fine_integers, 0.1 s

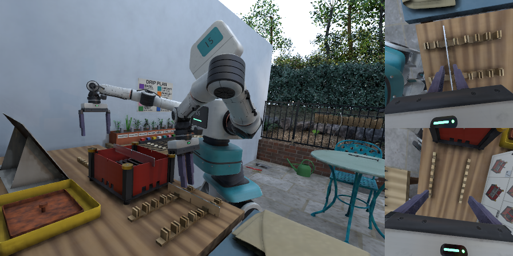R 611 -356 167, -7 12 -99, 87 50 0, 128. L 251 192 78, -10 18 -98, 88 48 0, 28. Base. Camera 500 822 387, -37 -92 -14, -93 36 7
61114,-35624,16736,-15116,-26155,-1023,12800,25135,19159,7827,-15071,-25481,-1574,2772,0,0,0

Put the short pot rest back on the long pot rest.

61114,-35625,16749,-15130,-26141,-1020,12800,25267,19107,7026,-15069,-25481,-1578,2772,4,2,4
